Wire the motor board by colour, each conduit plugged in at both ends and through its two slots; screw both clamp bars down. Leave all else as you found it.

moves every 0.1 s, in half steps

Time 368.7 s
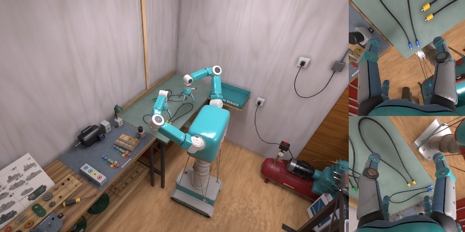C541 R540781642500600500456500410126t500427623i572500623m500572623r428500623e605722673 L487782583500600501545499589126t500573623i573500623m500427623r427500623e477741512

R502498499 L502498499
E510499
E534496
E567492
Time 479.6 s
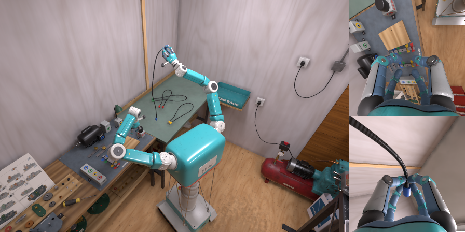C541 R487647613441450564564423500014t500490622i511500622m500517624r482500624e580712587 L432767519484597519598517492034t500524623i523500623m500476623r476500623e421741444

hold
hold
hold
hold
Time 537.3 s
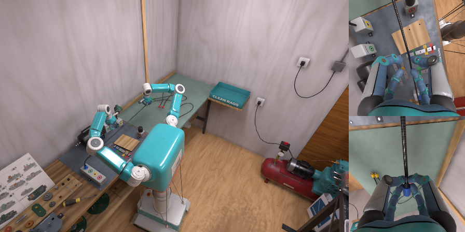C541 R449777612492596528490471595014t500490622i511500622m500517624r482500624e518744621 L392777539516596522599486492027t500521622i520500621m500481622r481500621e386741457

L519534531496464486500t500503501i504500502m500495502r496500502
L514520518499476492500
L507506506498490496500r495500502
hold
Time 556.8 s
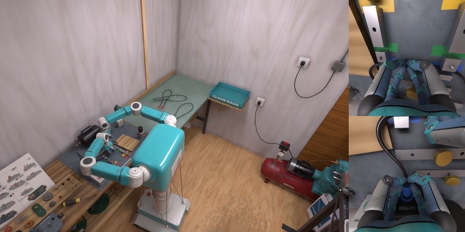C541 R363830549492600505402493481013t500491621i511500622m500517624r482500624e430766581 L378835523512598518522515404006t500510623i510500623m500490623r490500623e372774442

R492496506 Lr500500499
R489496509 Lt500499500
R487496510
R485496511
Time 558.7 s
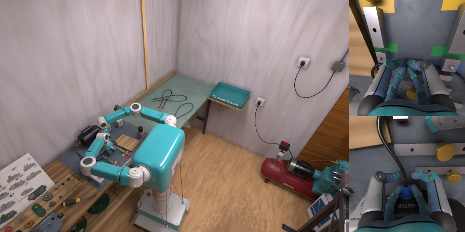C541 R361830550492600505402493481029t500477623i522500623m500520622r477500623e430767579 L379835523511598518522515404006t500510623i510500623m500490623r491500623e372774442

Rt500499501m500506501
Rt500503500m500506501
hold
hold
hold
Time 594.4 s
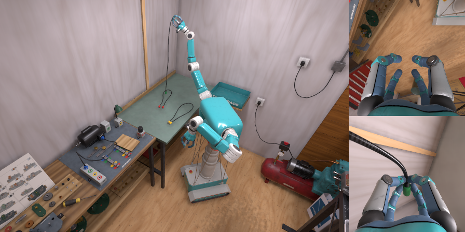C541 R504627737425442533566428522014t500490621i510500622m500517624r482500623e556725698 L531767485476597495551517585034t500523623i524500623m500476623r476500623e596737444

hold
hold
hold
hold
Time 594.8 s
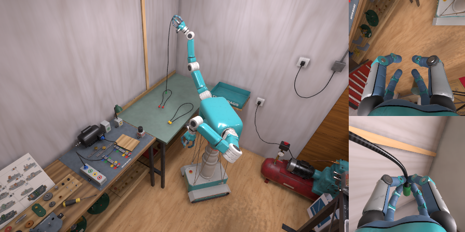C541 R504627737425442533566428522014t500490621i509500622m500517624r482500623e556725698 L531767485476597495551517585034t500523623i524500623m500476623r476500623e596737444

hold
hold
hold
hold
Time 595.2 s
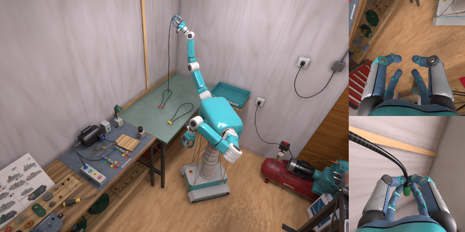C541 R504627737425442533566428522014t500490621i509500622m500517624r482500623e556725698 L531767485476597495551517585034t500523623i524500623m500476623r476500623e596737444

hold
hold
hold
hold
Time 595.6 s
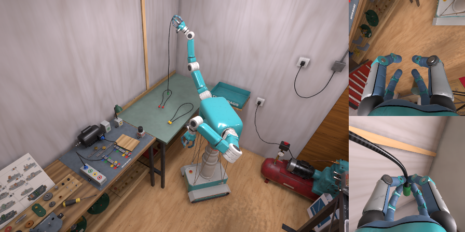C541 R504627737425442533566428522014t500490621i509500622m500517624r482500623e556725698 L531767485476597495551517585034t500523623i524500623m500476623r476500623e596737444

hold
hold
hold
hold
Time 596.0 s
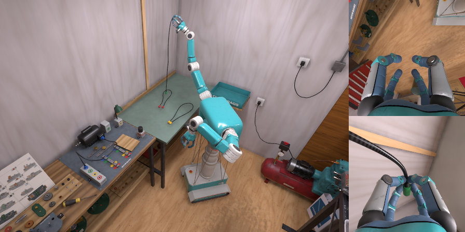C541 R504627737425442533566428522014t500490621i509500622m500517624r482500623e556725698 L531767485476597495551517585034t500523623i524500623m500476623r476500623e596737444

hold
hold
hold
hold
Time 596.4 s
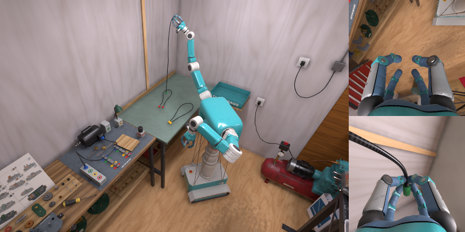C541 R504627737425442533566428522014t500490621i509500622m500517624r482500623e556725698 L531767485476597495551517585034t500523623i524500623m500476623r476500623e596737444

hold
R494498457500486498500e502508509 L487520536514500501500t500504500i504500500m500496500r496500500
R488500413501474494500 L471542571528500503500
R483502397502472492500 L464548582534500504500
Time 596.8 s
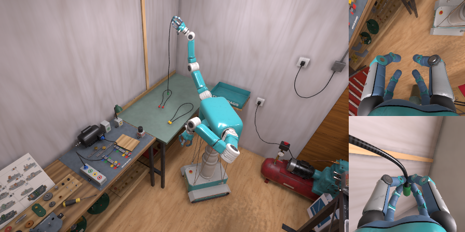C541 R502627725420444523561426529014t500490621i509500622m500517624r482500623e556726699 L526773496475596508550506586040t500527623i526500623m500473623r474500623e593738444

R481500397502470492500 L466548582534500504500
R485498398501470494500 L468548583534502502500
R487500398501470494500 L468548583534502504500e461522507
R485502398502470492500 L466548582534500504500e461524507
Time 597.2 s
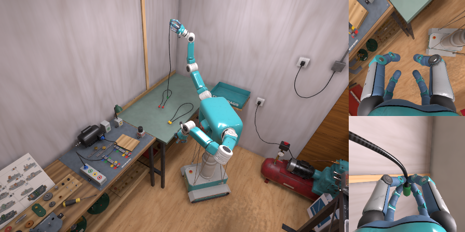C541 R498628702415448503549423541014t500490621i509500622m500517624r482500623e553727698 L519784515473591532551485585042t500527623i527500623m500472623r473500623e584743445

R485500398501472494500 L466548582534500504500e457532508
R485500400501472494500 L466550582534500502500e452538511
R485500400504470493500 L467550580534502502500
R487498400503470495500 L466548582534502504500
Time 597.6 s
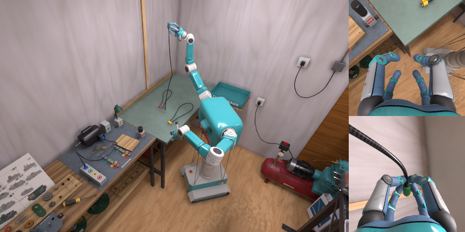C541 R494629679414453483535420549014t500490621i509500622m500517624r482500623e549725694 L511796533472579554552465578042t500527623i527500623m500472623r472500623e573751448

R485498398501470494500e483490477 L468548583534500504500
R485500400501472494500e483488475 L468548583534500502500
R487500400501472494500e480488471 L468548583534500502500
R485500400501470494500 L466550582534500504500
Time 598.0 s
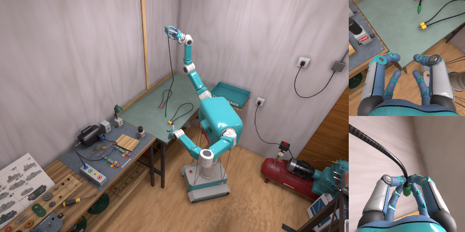C541 R490629656417457464519418554014t500489621i509500622m500517624r482500623e545723688 L503806552471562573553447566042t500527623i527500623m500472623r472500623e561764454

R485500400501470494500 L469546577530502503500
R485500400502472492500 L483526547518500500500
R485498400502472492500 L496506516508500502500
R487498398501470494500 L502496499501500502500
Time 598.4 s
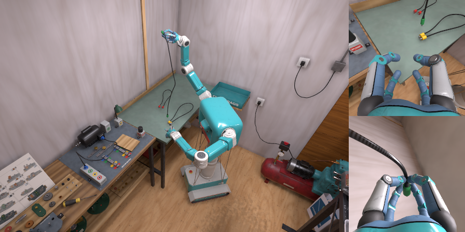C541 R486630633425462446502417555014t500489621i509500622m500517624r482500623e539720678 L499812561471553580554440559042t500527623i527500623m500472623r472500623e555775459

R487500398501472494500
R482500401501472494500
R483498399501472494500e486486439 L502498500
R485500400501472494500
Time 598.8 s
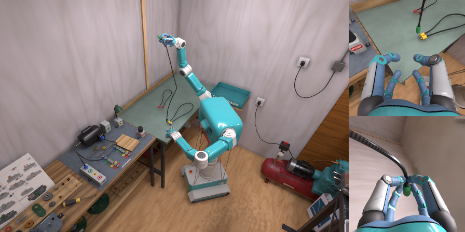C541 R482631610437466430486416553014t500489621i509500622m500517624r482500623e535717665 L499811561471553580554440559042t500527623i527500623m500472623r472500623e556775459

R488498411501474496500
R493498445500484498500
R501496480500494498500
hold
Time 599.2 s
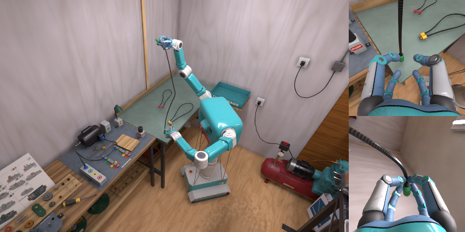C541 R480631599444468424479416551014t500489621i509500622m500517624r482500623e533715655 L499812561471553580554440559042t500527623i527500623m500472623r472500623e556775459

hold
hold
hold
R501498502
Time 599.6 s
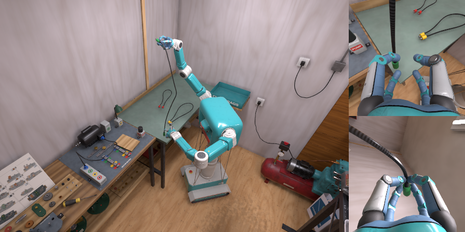C541 R480631599444468424479416551014t500489621i509500622m500517624r482500623e534715655 L499812561471553580554440559042t500527623i527500623m500472623r472500623e556775459

hold
hold
hold
hold
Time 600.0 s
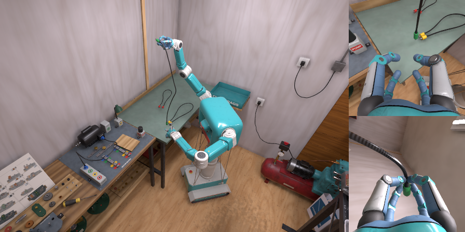C541 R480631599444468424479416551014t500489621i509500622m500517624r482500623e533715655 L499812561471553580554440559042t500527623i527500623m500472623r472500623e556775459

hold
hold
hold
hold
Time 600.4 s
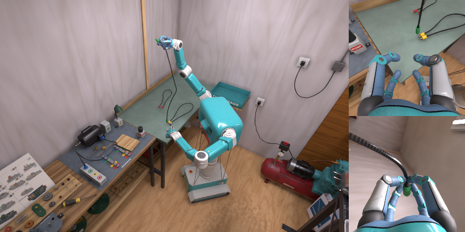C541 R480631599444468424479416551014t500489621i509500622m500517624r482500623e533715655 L499812561471553580554440559042t500527623i527500623m500472623r472500623e556775459

hold
hold
hold
hold
